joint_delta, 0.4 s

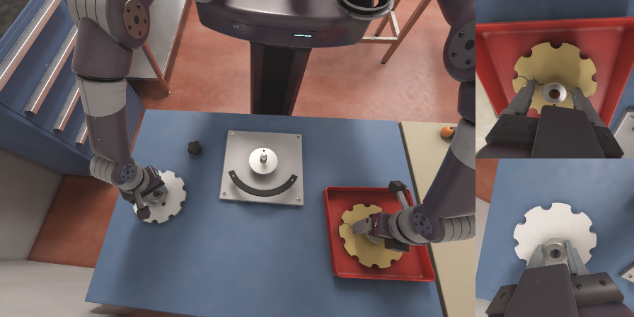R joints 7 73 16 53 0 38 124, 564 -251 877, 0 0 -100, -76 65 0, 42. L joints 21 69 19 57 0 34 -21, 521 365 879, 0 0 -100, 0 -100 0, 76. Torso joints 857. Base. Camera 649 60 1498, -37 -15 -92, -25 97 -6

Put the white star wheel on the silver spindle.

R502449511537507502473459 L501450508535500507499500 B500500500
